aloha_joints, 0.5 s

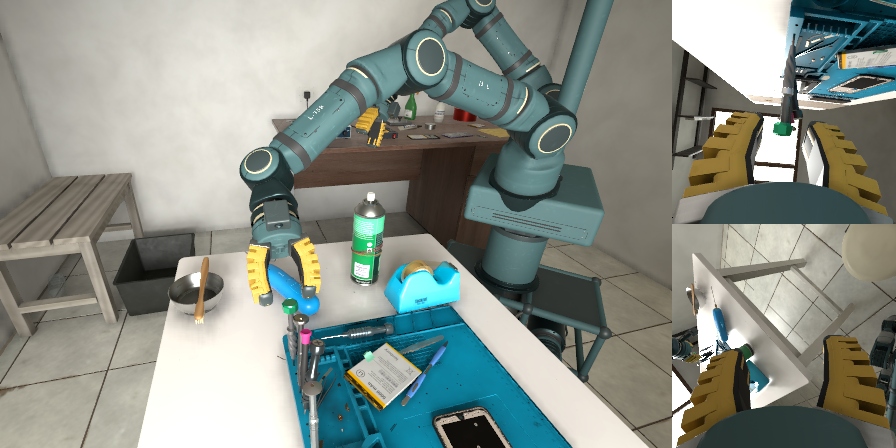R joints -24 45 18 103 -1 21 39, 461 226 185, 5 60 -80, -4 -80 -60, 61. L joints 36 51 -37 62 -52 57 -69, 302 822 125, -61 61 -50, -72 -69 4, 38. Torso joints 13. Camera 75 1119 415, 42 -78 -46, -87 -48 3
[0.633, 0.897, -0.648, 1.091, -0.911, 0.997, -1.206, 0.43, -0.416, 0.784, 0.313, 1.804, -0.020, 0.363, 0.686, 0.70, 0.013]

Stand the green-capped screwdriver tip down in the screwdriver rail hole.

[0.527, 0.797, -0.656, 1.127, -0.915, 1.099, -1.248, 0.42, -0.416, 0.784, 0.313, 1.804, -0.020, 0.363, 0.685, 0.69, 0.013]
